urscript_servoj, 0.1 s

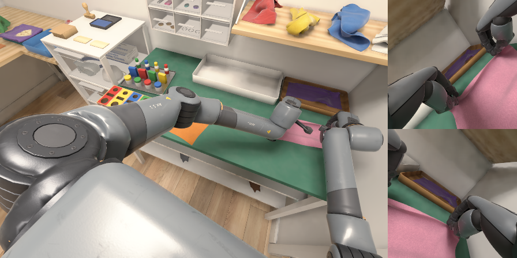R joints 26 14 -12 72 0 -41 25, 743 -243 43, 33 -1 -94, 94 -2 33, 0, tips 16 50 120, 24 54 124, 6 56 125, -13 49 121. L joints 61 15 -82 60 6 -49 91, 715 -70 41, 32 -3 -95, -95 8 -32, 0, tips 16 -37 123, 24 -51 125, 6 -48 125, -13 -48 121. Torso joints 588. Base. Camera 111 37 611, 48 29 -83, 52 -85 0
servoj([0.4594, 0.2521, -0.2142, 1.2591, -0.0058, -0.7128, 0.4280]) # right
rq_move(255) # right
set_thumb([0.016, 0.050, 0.120]) # right
set_index([0.024, 0.054, 0.124]) # right
set_middle([0.006, 0.056, 0.125]) # right
set_ring([-0.013, 0.049, 0.121]) # right
servoj([1.0652, 0.2587, -1.4327, 1.0477, 0.1106, -0.8636, 1.5847]) # left
rq_move(255) # left
set_thumb([0.016, -0.037, 0.123]) # left
set_index([0.024, -0.051, 0.125]) # left
set_middle([0.006, -0.048, 0.125]) # left
set_ring([-0.013, -0.048, 0.121]) # left
set_torso([0.588])
set_base([0.000, 0.000, 0.0000])

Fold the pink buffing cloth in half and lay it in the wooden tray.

servoj([0.5142, 0.2412, -0.2128, 1.1637, -0.0125, -0.6604, 0.4386]) # right
set_thumb([0.022, 0.073, 0.106]) # right
set_index([0.022, 0.035, 0.115]) # right
set_middle([0.006, 0.043, 0.119]) # right
servoj([1.0824, 0.2200, -1.4422, 0.9425, 0.1102, -0.8008, 1.5904]) # left
rq_move(254) # left
set_thumb([0.022, -0.072, 0.105]) # left
set_index([0.022, -0.028, 0.113]) # left
set_middle([0.006, -0.036, 0.118]) # left
set_ring([-0.013, -0.049, 0.121]) # left
set_base([0.000, 0.000, -0.0001])
